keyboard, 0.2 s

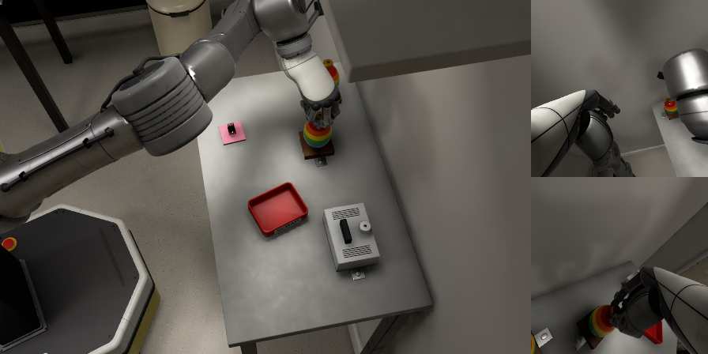R 90 859 636, 1 100 -1, 55 -1 -84, 7, tips 17 38 134, 26 65 136, 6 57 132, -11 45 62. L -78 656 852, 0 100 0, -88 0 -48, 104, tips 9 10 133, 25 -112 135, 7 -113 135, -11 -113 131. Base. Camera 969, -1 87 50, 100 1 0

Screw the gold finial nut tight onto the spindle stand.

R> w1 e9 x7 ring 0 1 -1
